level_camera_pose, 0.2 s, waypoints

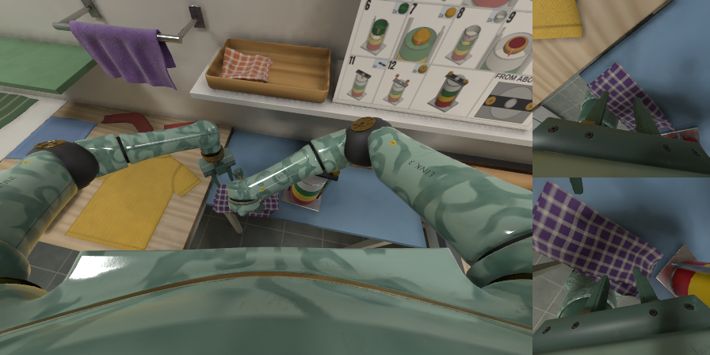R -33 604 233, 11 95 28, 77 -26 59, 42. L -158 592 313, 8 97 -21, 86 3 50, 43. Base. Camera 662, 0 88 48, 100 0 0
R492651308511595528577474559042 L461648328508597479586503550043 B500500500

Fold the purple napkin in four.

R490651308509595530585477548042 L464649329506597478593503537043
